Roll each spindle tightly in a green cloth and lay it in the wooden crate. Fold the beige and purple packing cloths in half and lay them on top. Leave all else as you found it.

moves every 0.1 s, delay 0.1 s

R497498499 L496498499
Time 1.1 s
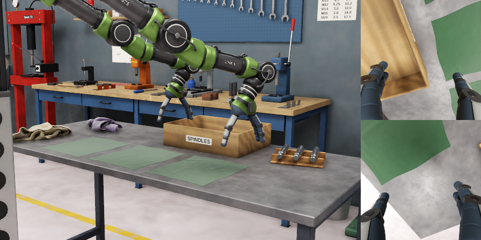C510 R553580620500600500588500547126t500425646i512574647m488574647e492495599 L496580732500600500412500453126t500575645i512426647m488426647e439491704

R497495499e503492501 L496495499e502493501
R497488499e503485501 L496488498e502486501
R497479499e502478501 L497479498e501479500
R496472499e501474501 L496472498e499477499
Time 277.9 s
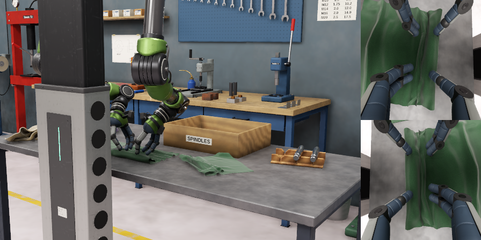C510 R465604679459590515559514579031t500475646i512524646m488523647e477521609 L445604695526590465440486421030t500525645i512477647m488477647e375521687

R503501503 L503501504
R502501502t500501500
Lt500499500
hold
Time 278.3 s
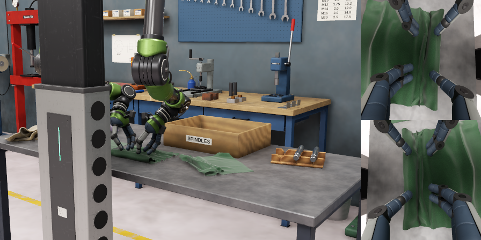C510 R466604680458590515559514579032t500474646i512524646m488523647e477521611 L446604696526590464440486421031t500526646i512477647m488477647e376521688

Rt500502500 Lt500498500
hold
Rt500503499
hold
R500502500 L500502500t500498500
R500502499
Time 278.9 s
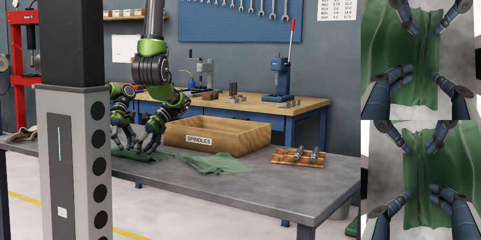C510 R466604680458590515559514579031t500475645i512524646m488523647e477521611 L446604696526590464440486421031t500525646i512477647m488477647e376521688

R499503499t500502500 L499503499t500497500
R499503498 L499503498
R498503497 L498503497
R497502496 L497503496t500497499
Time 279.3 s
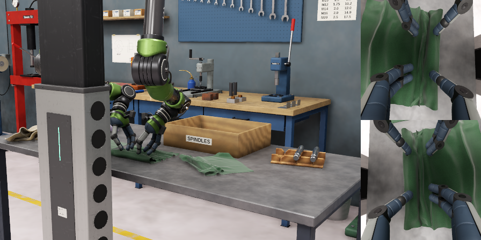C510 R466604680458590515559515579031t500475645i512524646m488523647e477521611 L446604696526590464440485421031t500525646i512477647m488477647e376521688

R496502495 L496502495
R496501495 L496502495
R495501494 L496501495
R496500495 L496500495
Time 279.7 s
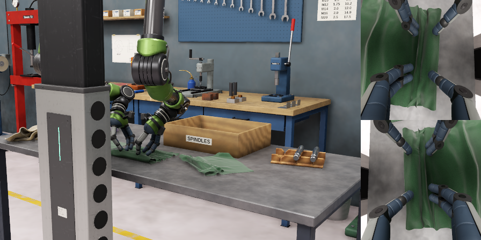C510 R465605679458590515559514579029t500477645i512524646m488523647e477521609 L445605695526590464440486421029t500523645i512477647m488477647e375521687

R496500496t500499500 L497500496t500500501
Rt500498500 L498500497t500501501
Lt500502500
Lt500502500
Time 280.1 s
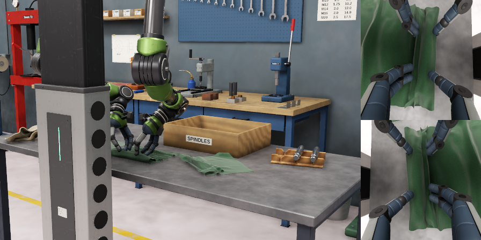C510 R464605678459590515559514579030t500477645i512524646m488523647e477520608 L444605694526590465440486421029t500523646i512477647m488477647e373521687

hold
hold
R499499499502500498500t500495500i500505500m500505500 L499499499502500498500t500504500i500496500m500496500
R498498498505500496500t500490500i500509500m500510500 L498498498505500496500t500510500i500490500m500490500
R497497496509500493500t500491500i500509500m500509500 L496497496509500493500t500509500
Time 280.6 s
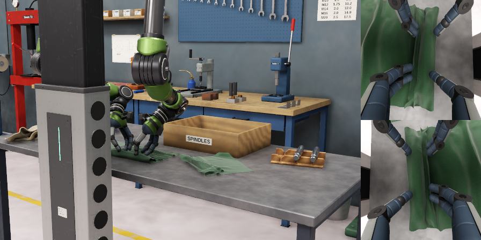C510 R464605678459590516560513579035t500473645i512526646m488525647e477520608 L444605693527590465440487421034t500526645i512475647m488475647e373521687

R495498494512500491500 L494498494512500491500
R495499493515500489500 L494499492515500489500
R494501492516500488500 L494501492516500488500
R495503493517500488500 L494503493516500487500
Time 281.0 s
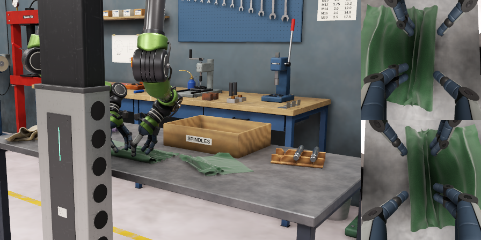C510 R462604676469591528560496580050t500466645i512533646m488533647e478517599 L443604692535591478440504420049t500534645i512467647m488467647e365518685

R496505494516500489500 L495505494515500488500
R497506495514500490500 L496506496513500489500
R498506496511500492500 L498506497511500491500
R499504498508500495500 L498504499507500494500
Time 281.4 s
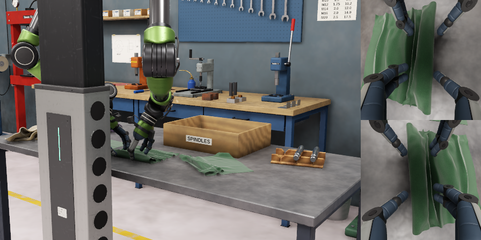C510 R461606675479588542558477578050t500466645i512533646m488533647e485513589 L442606690546588491441523422050t500534645i512467647m488467647e353513689

hold
hold
hold
hold
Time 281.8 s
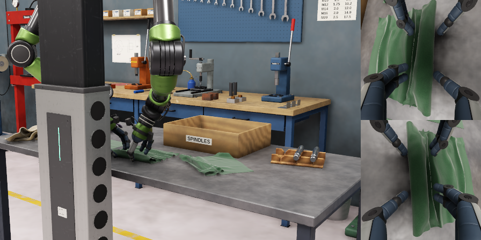C510 R461606674482586548557469576050t500466645i512533646m488533647e490511586 L441606690551586497443531424049t500534645i512467647m488467647e349511692

hold
Rt500500501
hold
R500501501
hold
Lt500501500
Rt500499500
Lt500502501
R500501501500500499500
Rt500504500i500496500m500496500 Lt500497501i500504500m500504500
R500501501501500499500t500510500i500489500m500489500 L501500500501500499500t500490500i500511500m500511500
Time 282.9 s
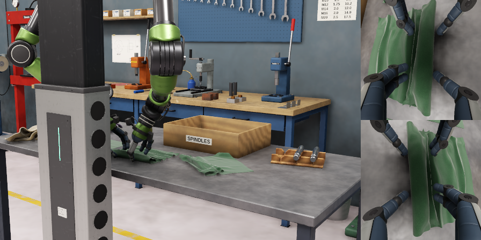C510 R461606674482586548557470576049t500467646i512533646m488533647e490511587 L441606690550586496443530424049t500533646i512467647m488467647e349511692

R501500502502501499500t500508498i500494499m500494499 L501500501502500498500t500492498i500506499m500506499
R501499502503500498500t500519494i500486496m500485496 L502498501503500498500t500480493i500515496m500515496
R502497502503500497500t500529488i500478493m500477492 L502497502504500497500t500471487i500523492m500523492
R501497501504500497500t500499502i500499501m500499501 L502496502504500497500t500501502i500501501m500501501
